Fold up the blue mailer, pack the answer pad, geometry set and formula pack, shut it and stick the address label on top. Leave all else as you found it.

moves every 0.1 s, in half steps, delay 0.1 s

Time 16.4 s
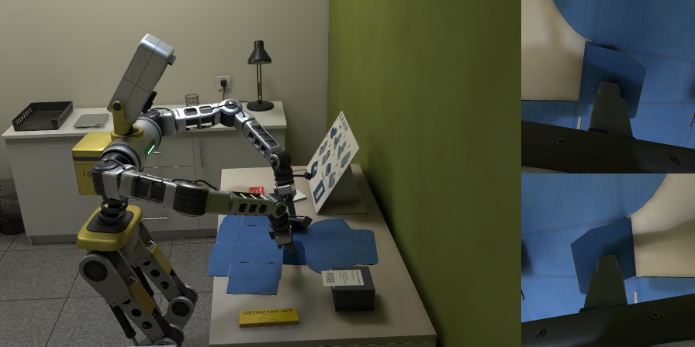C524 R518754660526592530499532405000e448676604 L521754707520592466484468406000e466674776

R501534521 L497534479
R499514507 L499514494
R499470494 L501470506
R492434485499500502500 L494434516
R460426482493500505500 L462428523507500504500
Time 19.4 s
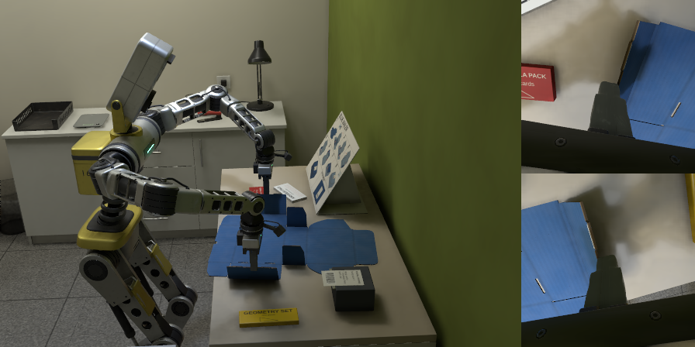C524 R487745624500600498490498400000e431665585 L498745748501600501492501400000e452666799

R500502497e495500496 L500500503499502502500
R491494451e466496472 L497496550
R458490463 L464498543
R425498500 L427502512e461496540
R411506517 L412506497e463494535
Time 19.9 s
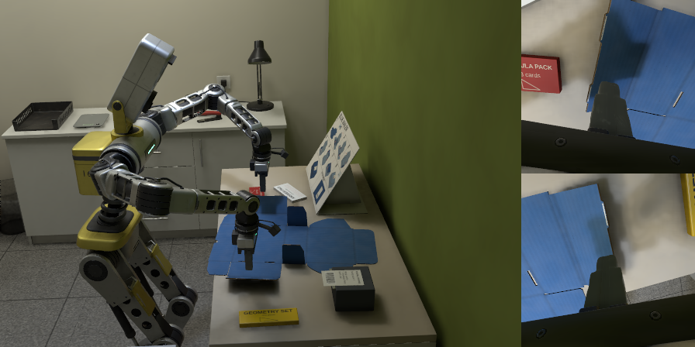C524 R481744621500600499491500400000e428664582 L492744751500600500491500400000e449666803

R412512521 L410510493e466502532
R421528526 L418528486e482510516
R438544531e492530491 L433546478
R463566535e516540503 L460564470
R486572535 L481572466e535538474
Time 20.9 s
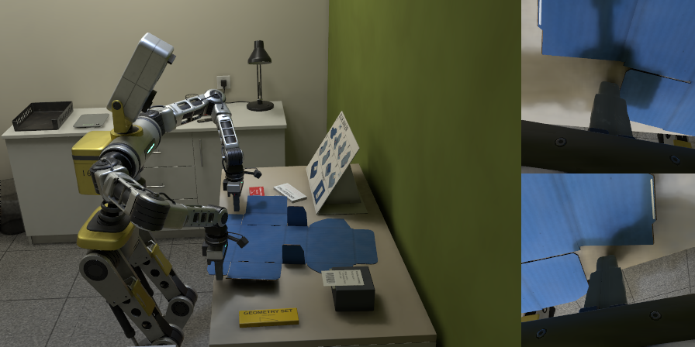C524 R460760632500600499491499400000e424672579 L469760744500600500491500400000e448672805

hold
R496510515 L500510503
R491518529500502500500 L500518500500502500500
R495514535 L499514489
R500504531 L498502477
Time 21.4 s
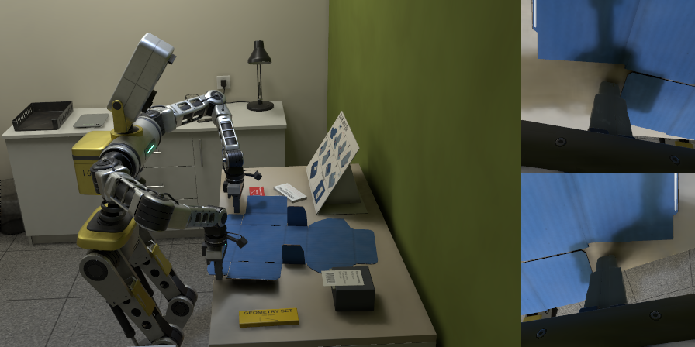C524 R459762637500600499490499401000e427673581 L469762744500600500490500400000e449673804

R502486520 L500486482
R501470514 L499470486
R502460517 L497460482
R501458521 L498458477
R501462527 L497460472
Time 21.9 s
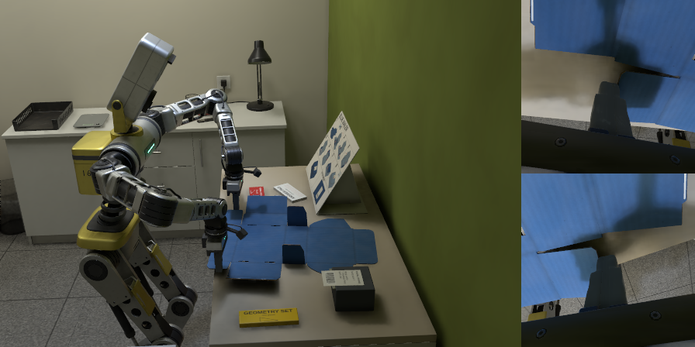C524 R459756640500600498489498401000e429671583 L469756741500600502491502400000e450671803

R501470524 L498468475
R500496497 L500496503
R497526469 L503528531
R497550469 L503550531
R499556489e504518501 L501556511e504518498
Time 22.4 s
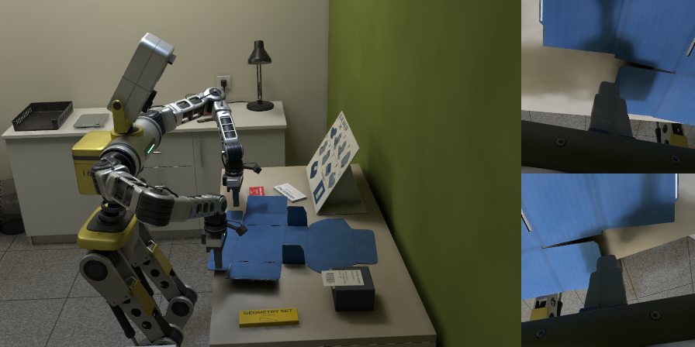C524 R459755638500600499490499401000e427670582 L469755743500600500490500400000e448670804

R501536506 L499534494
R503504515503500500500 L498502483498500499500
R502480520510500498500 L497480479490500499500
R502468525520500498500 L498470475480500502500
R503466534528500497500 L497468466472500503500
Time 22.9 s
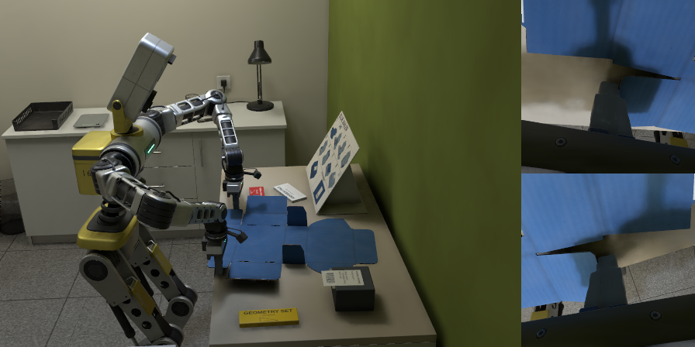C524 R459759640501600504490504401000e428672582 L469758741500600496490496401000e449672804

R503470544534500497500 L497470456466500503500
R504476558534500497500 L496476442463500503500
R506486570534500497500 L495484428466500503500
R507490566520500498500 L494486432480500502500
R506496565 L493492434
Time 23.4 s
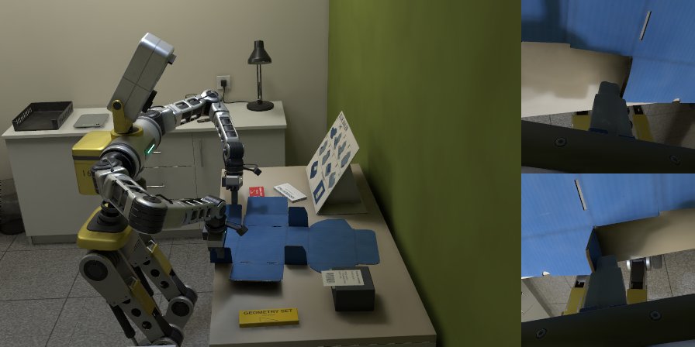C524 R460752652503596529490529405000e423673578 L468752729497595470491470405000e445673808

R506508568e554502542 L494508435e547500453
R506524562e552508544 L497524441e547504450
R504536548 L497536451
R503542537 L497542463
R502534520 L498532480
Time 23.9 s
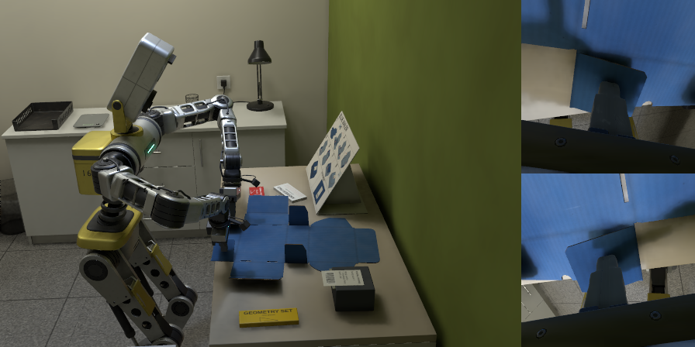C524 R462757669503595532490532406000e436676588 L466757712497595468491468406000e456675796

hold
R499470494 L501470506
R500430487 L498430514503500500500
R510414485493500499500 L486410517512502502500
R524418486486500498518 L468410520522502505500e497438497
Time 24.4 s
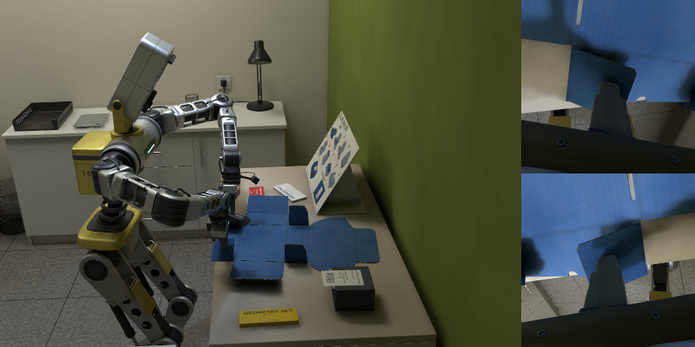C524 R462750669504595531490531406000e436675589 L466750712497595469491469405000e456674795

R547436482483500499500e512452517 L442440535530502507500e501446490
R564458473483500499540e515464523 L423482548532502508500e501468493
R575484466483500499500e518482523 L439534543530502507500
R579508464481500497540e522496526 L466566529529502506500
R575534469481502497537e529506534 L486552514517500504500
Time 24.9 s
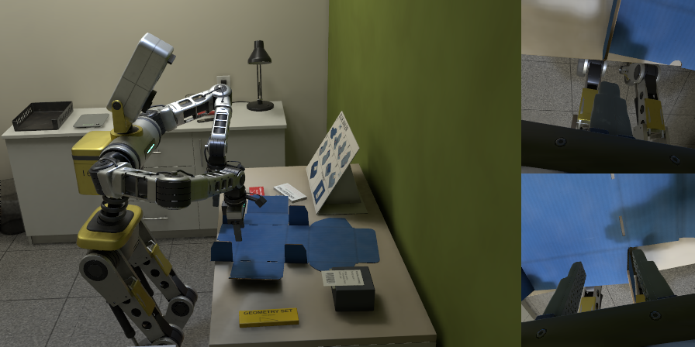C524 R478738661505599516490516402069e439665593 L451745722491600496490495401000e457664793

R566552477481502497526 L496518505506500502500
R553566487481500497500
R542570493484500497500
R525548498490500497500
hold
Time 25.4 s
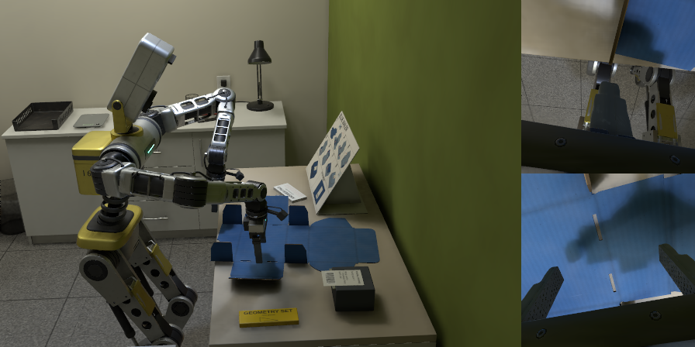C524 R492752657506600500490501401110e448670604 L450749723489599501490500401000e460666789

hold
hold
R507524501 L507508501
R515546504 L513516500500498500500
R510548503499498502500 L516518500
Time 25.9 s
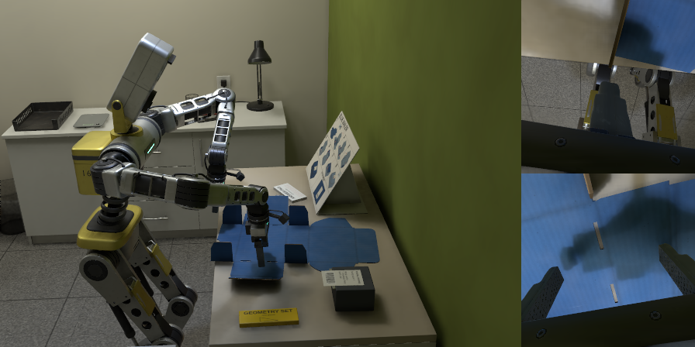C524 R494758657507600499490499401110e449672606 L451750723490599501490500400000e460666789

R503536503497498500500 L514516502
R500530500 L514510502
R498540499494502501500 L516504500
R498542499 L520496498
L521490497
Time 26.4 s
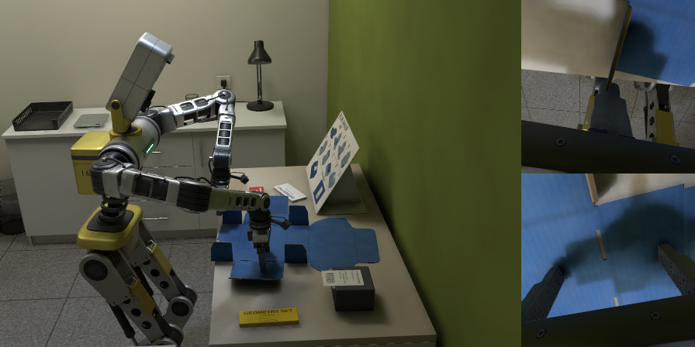C524 R495762658508600499491500400109e450676608 L455753723490599501491500400000e460668788

L523484498
L528478497
L531474497
L534474497
L539474496
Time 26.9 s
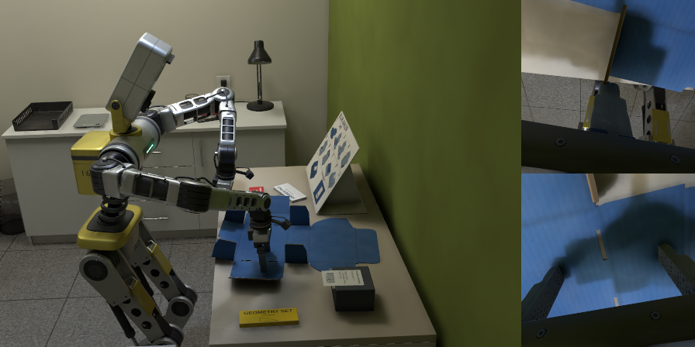C524 R496762658507600499490500401109e450677608 L459747723489599501491500400000e460666788

L545474496
L554478495
L559482495
L559490495
L558500496e507496485
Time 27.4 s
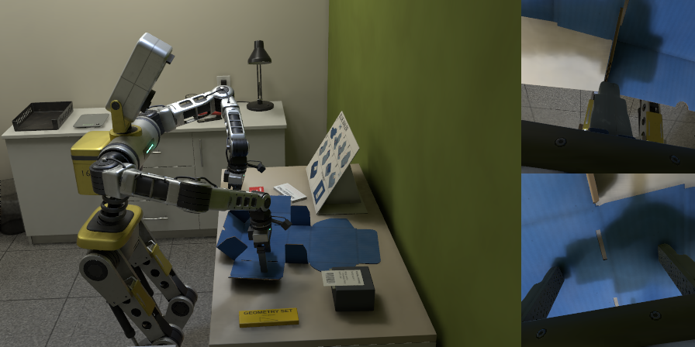C524 R496762658508600499489500401109e450677609 L469741722489599501491500400000e460664787

L555510496
R495542496493498499500 L554518498
R497540495490498481500 L547524497
R497540495489498463500 L538528498
R495538493489498454500 L523524501
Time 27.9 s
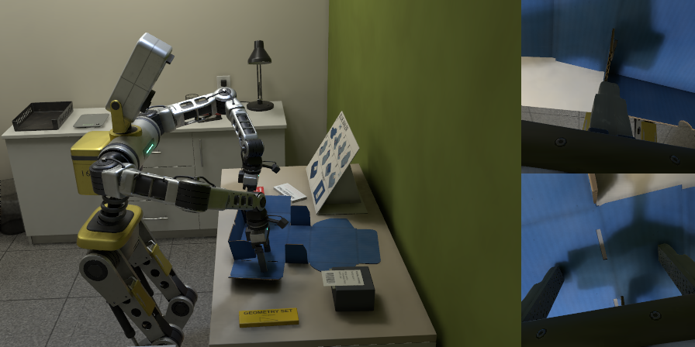C524 R496761658519598498489500401109e450676607 L483742720490600501491500400000e462665783

R494538495489498457500 L516514500500500500500
R494540495492500475500 L539486496499500489500
L577462492498500475500
L604466488498500467500
L617488488497500466500e512492471
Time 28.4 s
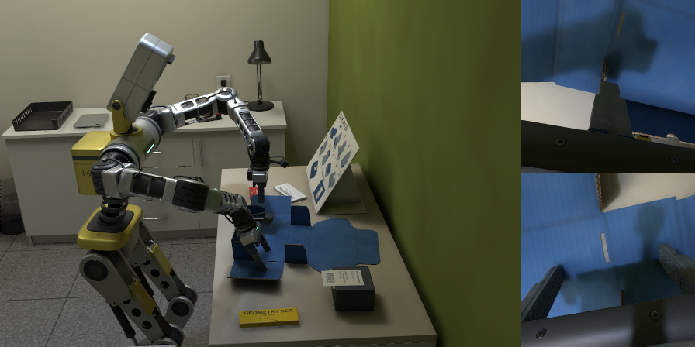C524 R496761658542590496490500400109e448674604 L496738719503600500491500400000e463664782

L621500489497500466500
L623500490497500466500
L620502490499500473500
L614508491500500482500
L594536493
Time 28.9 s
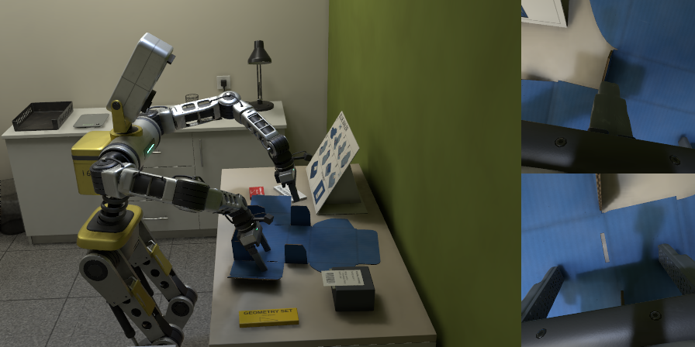C524 R496761658542591496490500400109e448674604 L528737716530595498491500400000e467665772

L569566498
L534574500501500511500
L504562501502500523500
L490538499500500518500
L487518500
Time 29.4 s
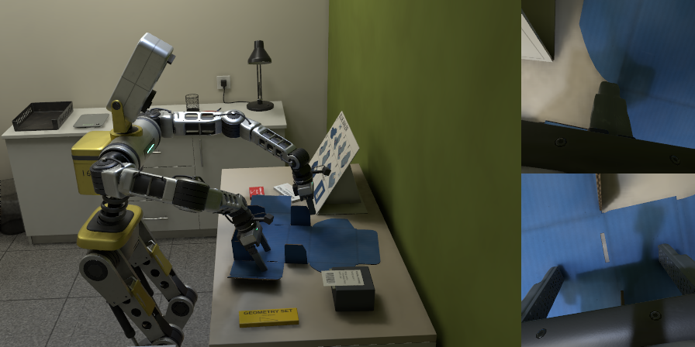C524 R496761658542591496490500400109e448674604 L539751716523597498491500400000e470678758

L480510499
L476502501502500501500
R491542492 L472494500500500500500
R492542491494504498500 L467490502500500500500
R492542491 L467486502500500500500
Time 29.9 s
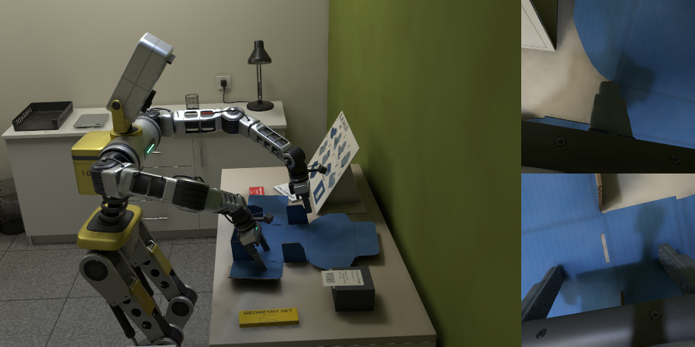C524 R496761659542591496492500400109e448674604 L535748716524597498491500400000e470676762

L467482502500500500500
L463482501501500498500
L456484503500500497500e490468534
L451488503500500497500
L448490503500500497500
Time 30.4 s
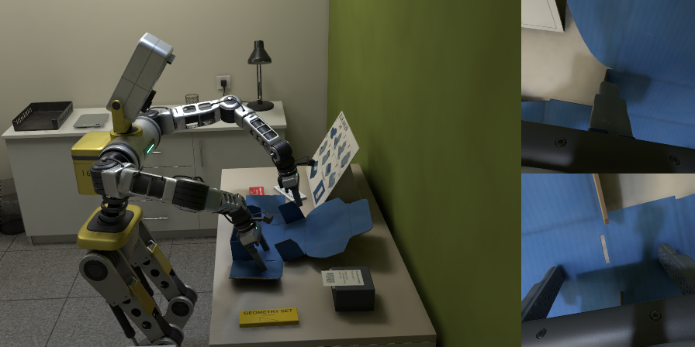C524 R496761659542591497492500400109e448674604 L526742717529596497491500400000e467668771

L445498504500500497500
L446506505500500497500
L448514503500500497500
L451522503500500497500
L456528503500500497500
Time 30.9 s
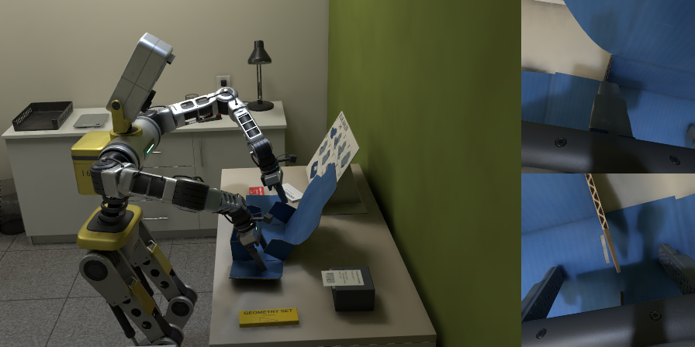C524 R496761659542591497492500400109e448674604 L514739718535593497491500400000e464663779

L463532503
L477528502500500503500
L493522502500500503500
hold
L502518501
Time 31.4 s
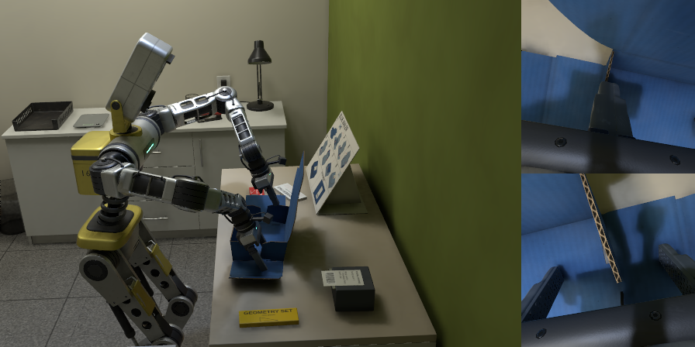C524 R496761659542591497492500400109e448674604 L507742718538592497491500400000e463663782

L499518502
L488524505500498500500
R493538489496506499471 L478528508500496500500
R492526491497502497500 L484526507500496500500
R491512492498500499460 L495518503
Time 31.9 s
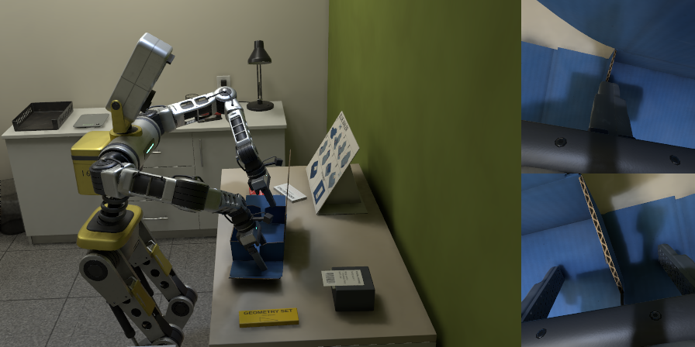C524 R496761659542591497492500400091e448674604 L503743719539592497492500400000e462664783

R491508495500500497460 L500514503
R494508498498500496460
R498508499500500497460
R498510499
hold
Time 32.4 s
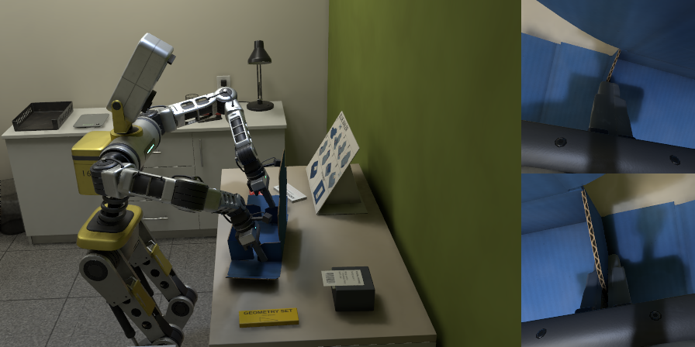C524 R495760658542591497493500400003e447673603 L503744719539592497493500400000e462664784

hold
hold
R496514502 L499504504
R496524502 L495480519499498502500
R496534502 L488456539495496506500
R496536502 L486468564487494515500e451484574
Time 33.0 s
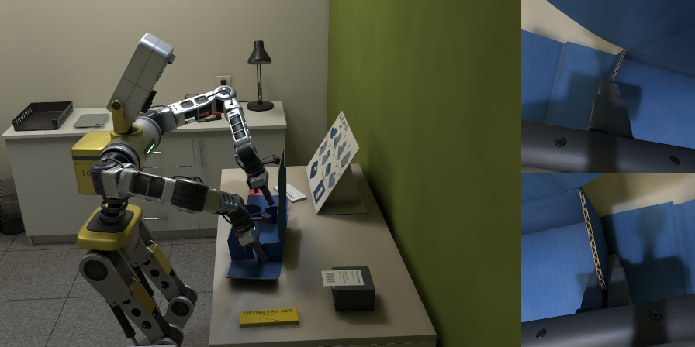C524 R495760658543590497492500400002e447673603 L502741722538592497494499400000e461663785

L488498583480490525500e441506583
L490510593476488529500e435518581
L490512593474486531500
L491516592474486531500
L494524591476488529500
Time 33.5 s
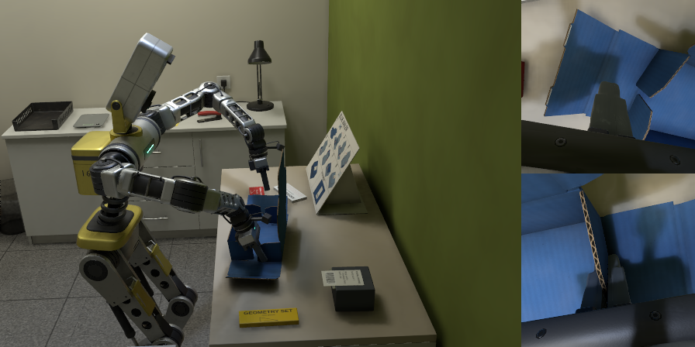C524 R495760658543590497492500400002e447673603 L498739746517597480507479403000e445665806

L499538585476488529500
L504554573477488528500
L503574544485492518500
L498584512492498509500
L498566477493504502500
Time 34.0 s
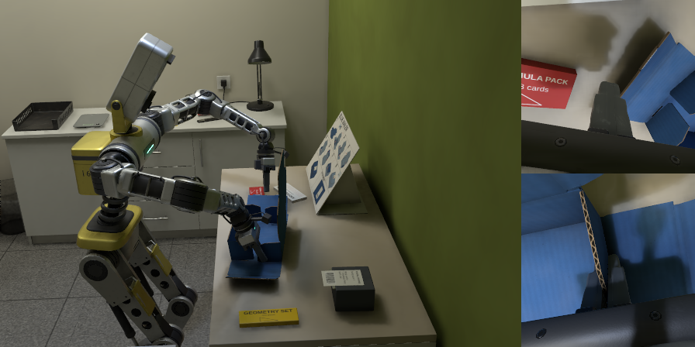C524 R495760658543590497492500400002e447673603 L497753764498593463523464410000e438674813

L501540452491512495500e521514484
L501520430493526489500e524506481
L501508420497536485500e526502478
R496536502 L502502432499530486500e526500478
L502492454498520490500
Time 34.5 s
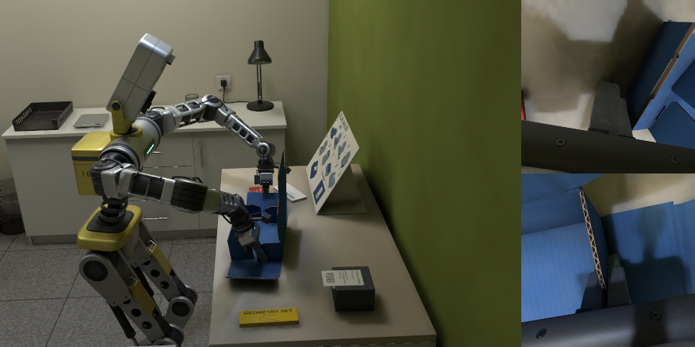C524 R495760658543590497492500400002e447674603 L497761748497591458501458409000e445678808

L502474473494510495500
L502456476489502501500
L503442466483500502500
L500438453480500502500
L500442440482500500500
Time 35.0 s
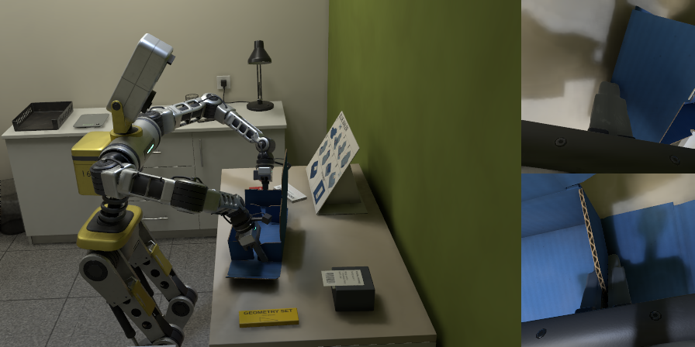C524 R496760658544590497491501400003e447674603 L496750741497587450494450413000e445676808

L501452430486500501500
L501468420490498502500e525488476
L501484420497498500538e531482469
Re505514504 L503502440511498499500e539482460
L505514463528498495538
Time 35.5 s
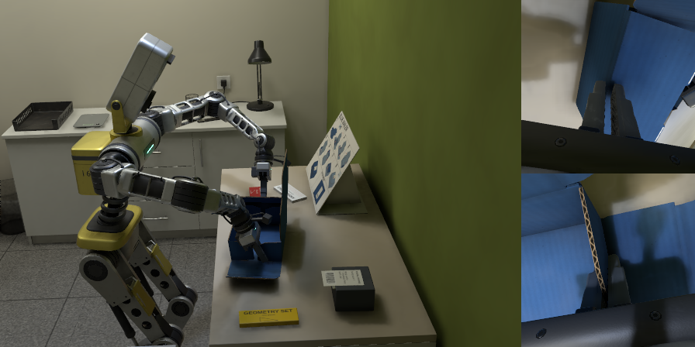C524 R496761658543590496492500400003e447674603 L495741722496583444494444417024e449673803

L509522476544496479500
L516532484556494461496
L518542491557490454500
L517552498548488454500e540488424
L514558499531490463500e532528443
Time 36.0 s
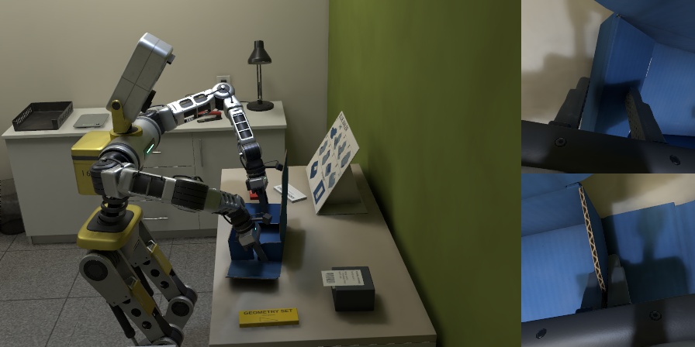C524 R496761658543590496492500400002e448673604 L497747717521596480489482402042e460661786

L510558501516492474495e522546464
L506538505509496486500e509536489
L503520513505498497478
L504506517502498501500
L502498507500500503490
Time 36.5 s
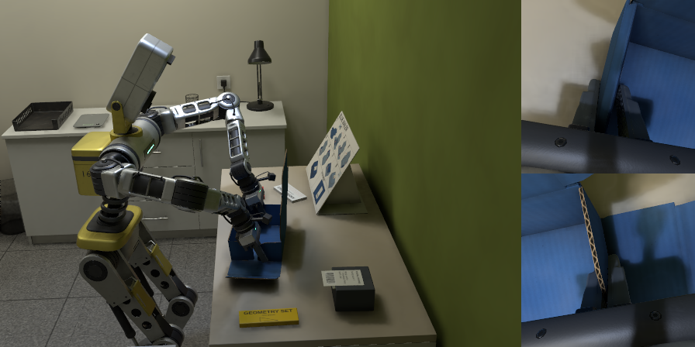C524 R496761658543590497492500400003e448673604 L499757718541591496493499400019e465668779

L502496507502498501491
L503496503502498501493
hold
hold
hold
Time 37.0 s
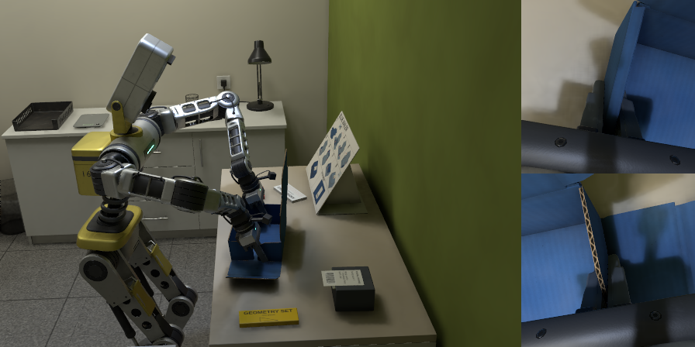C524 R496761658543590497492501400002e447673603 L499756719540592497492500400011e464667780

L504498498501498498497
hold
L504500498
L504500498498498499500
L504502498
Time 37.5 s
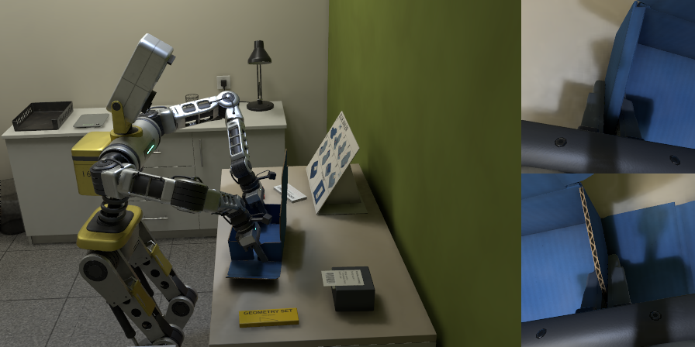C524 R496761658543590498492501400002e447673603 L499756719540592497492501400009e464667780

L504514498
L504530498
L504536498503498500500
L502542501507498501500e507532488
L501538506514498502500e508538484
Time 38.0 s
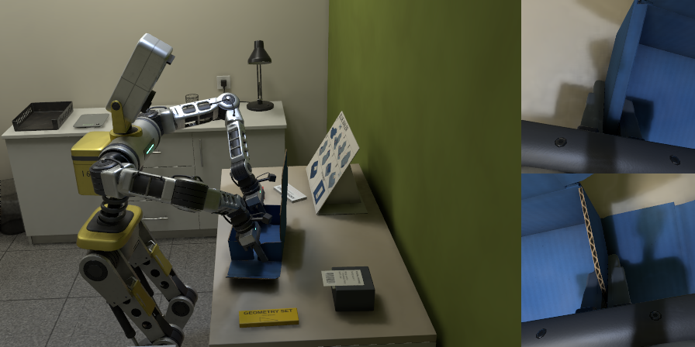C524 R496761658543590496492500400002e448673604 L499759719541591497492500400010e464669780

L501538511520496501500
L501538511521496499500
L501538514523494501510
hold
hold
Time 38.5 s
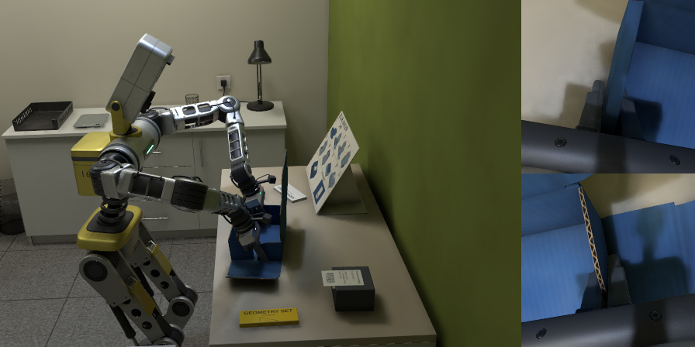C524 R496761658543590497492500400002e448674604 L499759720541591502490507401012e465672779

L501538511516492500500
hold
hold
R493530499500500500528
R493514499
